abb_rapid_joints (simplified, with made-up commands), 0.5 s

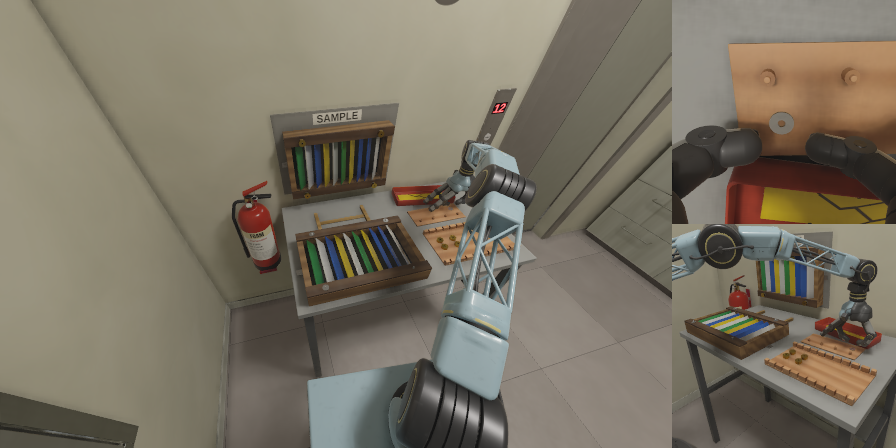R joints 37 69 14 41 -14 71 -120, 845 -498 31, 0 0 -100, -4 100 0, 31, tips 0 -28 158, 30 125 157, 0 26 160, -30 124 157. Torso joints 487. Base. Camera 21 191 795, 71 -10 -70, -15 -99 0
MoveAbsJ [37.2,69.2,14.3,41.0,-14.0,70.8,-119.5], v10, fine, tool0;
g_MoveTo 30.9;
Set_thumb [0.0,-28.2,157.7];
Set_index [30.3,124.6,156.8];
Set_middle [0.0,26.0,160.1];
Set_ring [-30.3,124.3,156.9];
Set_torso [486.6];
Set_base [0.0,0.0,0.0];

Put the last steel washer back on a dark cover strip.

MoveAbsJ [37.3,70.6,14.3,41.2,-14.2,69.3,-119.9], v50, fine, tool0;
g_MoveTo 31.4;
Set_thumb [0.0,-28.3,157.9];
Set_index [30.3,123.9,157.5];
Set_middle [0.0,25.6,160.1];
Set_ring [-30.3,123.8,157.5];
